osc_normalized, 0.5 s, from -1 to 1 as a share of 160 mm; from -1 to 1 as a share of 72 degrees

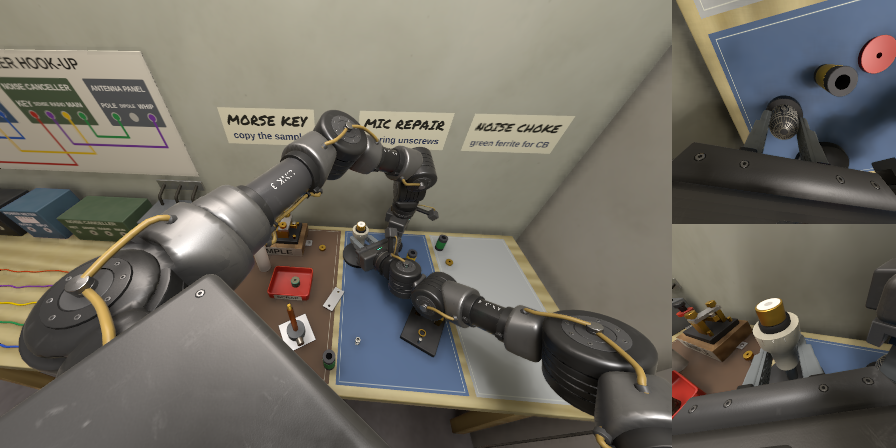R 541 309 83, 39 88 -26, 92 -40 0, 33. L 648 233 38, 0 0 -100, -99 -16 0, 36. Base. Head 39 44. Camera 114 52 618, 56 46 -69, 63 -77 0

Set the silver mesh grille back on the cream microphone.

[0.000, 0.000, 0.000, 0.000, 0.000, 0.000, 1.00, -0.165, 0.111, 0.524, -0.001, -0.002, 0.332, 1.00, 0.000, 0.000, 0.000, 0.000, 0.000]
